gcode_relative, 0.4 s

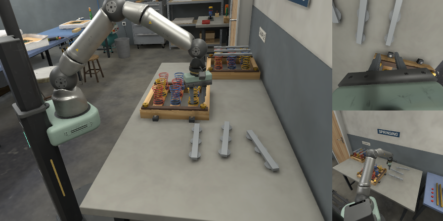R 447 -423 147, 0 1 -100, -86 50 0, 39. Base. Camera -252 -1086 628, 54 69 -48, 76 -64 -6

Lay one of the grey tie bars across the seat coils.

G91 G1 X7.2 Y-89.4 Z-66.6 A0.0 B0.3 C-15.0 S39.3
